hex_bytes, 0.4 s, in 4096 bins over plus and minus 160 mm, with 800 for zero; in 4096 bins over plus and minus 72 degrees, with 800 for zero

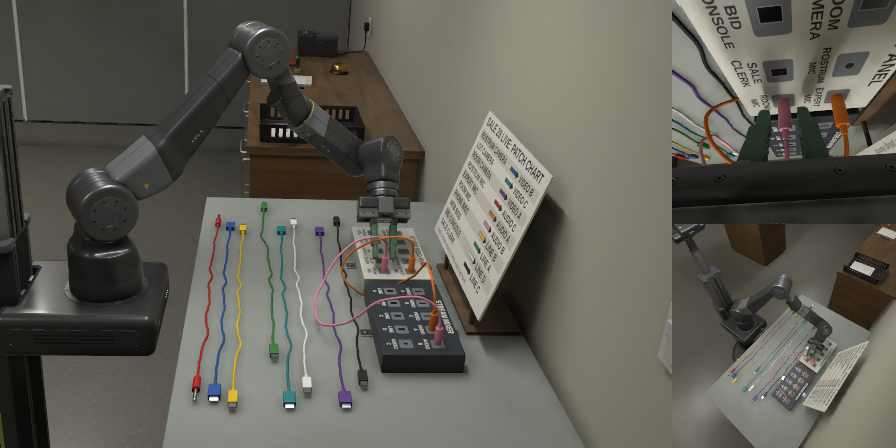R 145 730 1553, 5 79 -61, 100 0 8, 25. Base. Camera 1664, 2 39 92, 100 -6 0

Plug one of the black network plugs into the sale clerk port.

6E27EB3A5800A107FEC55800800800
